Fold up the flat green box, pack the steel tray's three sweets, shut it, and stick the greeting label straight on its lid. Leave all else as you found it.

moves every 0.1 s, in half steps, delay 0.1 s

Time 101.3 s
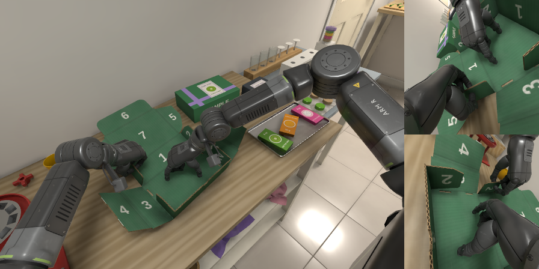C545 R481638348499600500401499488062t515494624i515598625m506544572r490541564l478539558e576560364 L445628347481597516436500424000t517465607i520451607m506454566r490458557l478459551e437584247

L535506477498494499500
L535516477498492499500
L532522480497490500500t503484491m500501498r500499500
L529526480497490500500
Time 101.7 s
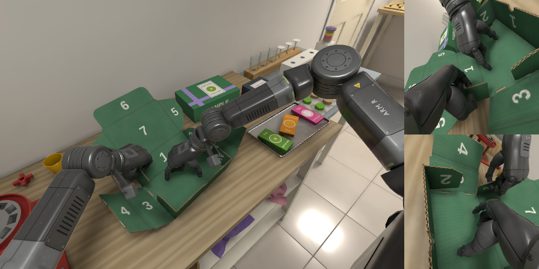C545 R481638348499600500401499488062t515493624i515597625m506544573r490541564l478539558e576560364 L450627343480597516440501420000t516464606i519450607m507454564r490458556l478458551e435583242

L525530482497492500500
L520534485495496496500
R509530505 L516536490494498492500
R509516505 L509534495
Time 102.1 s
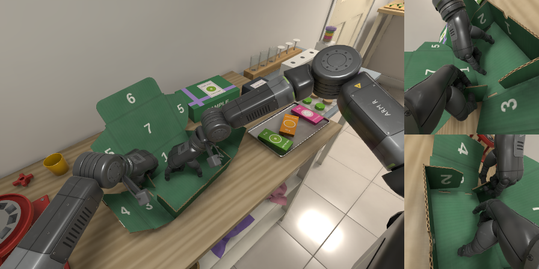C545 R481638347499600500401499488062t514494624i515598625m506544573r490541564l478539558e576560364 L455629340480597515444501417000t516464606i519450607m507454561r490457556l478458550e434583239

R508494506e512492502 L503530497
R509452508l500500501e523474498 Le500504500
R509408505e535454495
R518384497499504507500t500499500i500501500m500500501r500500502
